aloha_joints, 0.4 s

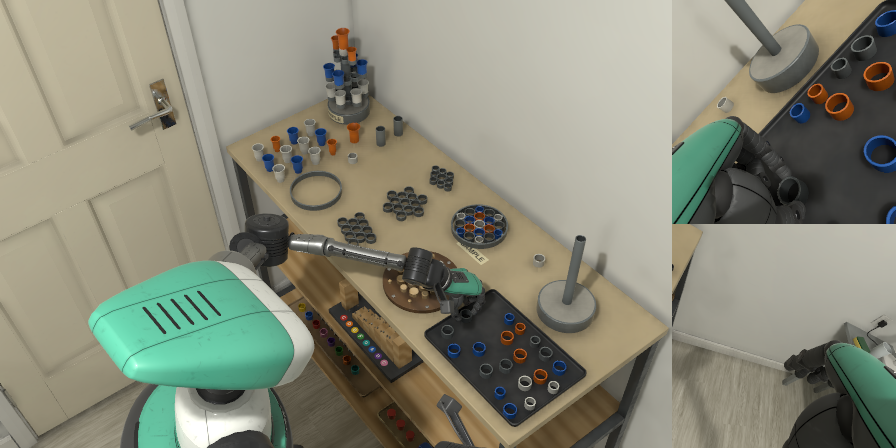R joints 77 68 -43 129 70 -95 52, 454 -229 262, 0 0 -100, 100 0 0, 96, tips 15 -12 123, 21 106 124, 4 106 125, -13 107 122, -28 104 102. L joints 49 59 -48 103 39 -62 47, 574 292 25, 4 0 -100, -99 -10 -4, 12, tips 15 -27 125, 15 -65 126, 7 -44 74, -10 -40 66, -22 -39 59. Torso joints 221. Base. Camera 154 -680 1395, 11 69 -71, 97 -23 -8
[0.849, 1.037, -0.846, 1.805, 0.687, -1.091, 0.826, 0.13, 0.015, -0.027, 0.125, 0.015, -0.065, 0.126, 0.007, -0.044, 0.074, -0.010, -0.040, 0.066, -0.022, -0.039, 0.059, 1.340, 1.186, -0.742, 2.257, 1.214, -1.654, 0.905, 1.00, 0.015, -0.012, 0.123, 0.021, 0.106, 0.124, 0.004, 0.106, 0.125, -0.013, 0.107, 0.122, -0.028, 0.104, 0.102, 0.221, 0.000, 0.000, 0.000]

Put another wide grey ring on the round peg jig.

[0.859, 1.041, -0.840, 1.814, 0.698, -1.106, 0.821, 0.00, 0.016, -0.036, 0.123, 0.016, -0.057, 0.124, 0.007, -0.044, 0.071, -0.010, -0.040, 0.063, -0.021, -0.039, 0.057, 1.340, 1.187, -0.741, 2.258, 1.214, -1.654, 0.905, 1.00, 0.015, -0.012, 0.123, 0.021, 0.106, 0.124, 0.004, 0.106, 0.125, -0.013, 0.107, 0.122, -0.028, 0.104, 0.102, 0.220, 0.000, 0.000, 0.000]
